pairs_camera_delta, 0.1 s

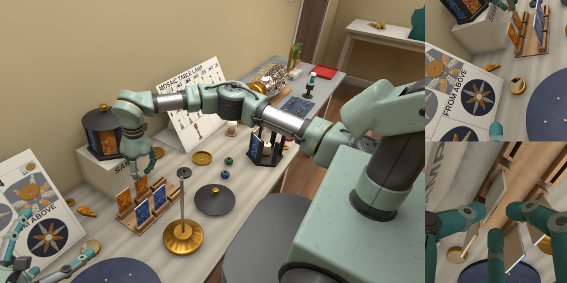R -230 96 903, -4 80 60, 83 37 -43, 24, tips 0 -20 146, 17 10 146, -17 10 146. L -327 214 570, 12 -33 94, 99 14 -8, 142, tips 0 82 147, 71 -41 147, -71 -41 147. Base. Camera 767, 4 -80 -60

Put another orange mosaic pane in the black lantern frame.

R: position x=+0 y=+11 z=+8 index index_x=+0 index_y=+0 index_z=+0 middle middle_x=+0 middle_y=+0 middle_z=+0 | L: position x=+0 y=+0 z=+0 rotation rx=+0.0 ry=-0.1 rz=+0.1 | base forward=+0 left=+0 turn_left=+0.0
